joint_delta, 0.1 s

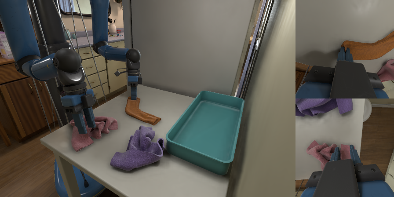R joints 4 -11 119 -3 -95 -15, 409 -252 879, 22 -6 -97, 17 -98 10, 33. L joints -13 -19 114 9 -87 42, 334 121 815, 10 -18 -98, 47 -86 21, 5. Torso joints 732. Base. Camera 824 -530 1218, -47 76 -45, 85 53 0

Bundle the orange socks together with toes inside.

R500501500500499500500 L491506501494494515499 B500500500
